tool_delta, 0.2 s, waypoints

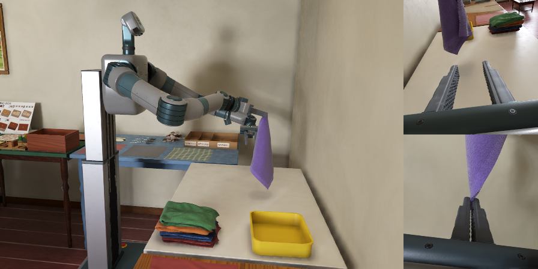R 306 263 1622, 86 29 42, -44 0 90, 4. L 296 478 1912, -9 31 -95, -100 0 10, 45. Base. Camera 1472, 0 22 98, 100 -2 0

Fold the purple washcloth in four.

R500500500500500500502 L500500500500500500500 B500500500
